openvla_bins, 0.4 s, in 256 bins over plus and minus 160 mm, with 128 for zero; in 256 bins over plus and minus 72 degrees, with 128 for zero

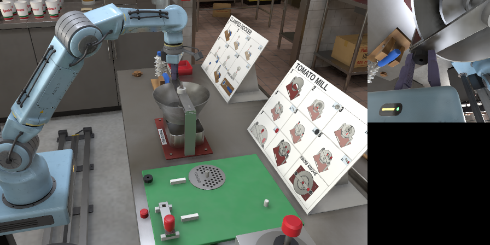R -34 -168 1149, 0 85 53, -17 52 -84, 25. Base. Camera 660, 0 -85 -53

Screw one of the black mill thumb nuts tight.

127 128 128 128 135 132 55 128 128 128
